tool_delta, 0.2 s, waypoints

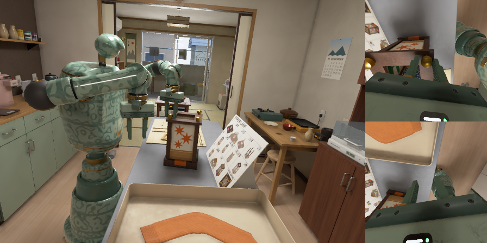R -144 285 702, 0 100 0, -93 0 -38, 40. L -39 288 1005, 0 100 0, -93 0 37, 33. Base. Camera 1405, 2 30 95, 100 -7 0

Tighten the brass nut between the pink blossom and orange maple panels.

R500500500 L501501501500500439500 B500500500
